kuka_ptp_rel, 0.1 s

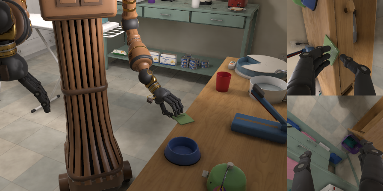R joints 52 0 61 0 -113 -90, 699 -237 1039, 0 0 -100, 0 100 0, 126, tips 0 -75 145, 23 74 147, 0 74 147, -23 74 147. L joints -30 6 91 -61 -26 83, 363 373 711, 70 40 -59, -51 -29 -81, 24, tips 0 22 145, 23 -20 146, 0 -20 146, -23 -21 146. Torso joints 856. Camera 1396 -111 1403, -84 27 -47, 30 95 0

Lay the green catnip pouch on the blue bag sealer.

R: PTP_REL {A1 0.03, A2 -0.01, A3 -0.08, A4 -0.01, A5 0.04, A6 0.00}
L: PTP_REL {A1 0.55, A2 -0.07, A3 -1.32, A4 -4.58, A5 0.26, A6 4.34}
L: GRIP(21.1)
L: SET_thumb({thumb_x 0.0, thumb_y -1.4, thumb_z -0.2})
L: SET_index({index_x 0.0, index_y 1.0, index_z 0.0})
L: SET_middle({middle_x 0.0, middle_y 1.4, middle_z 0.0})
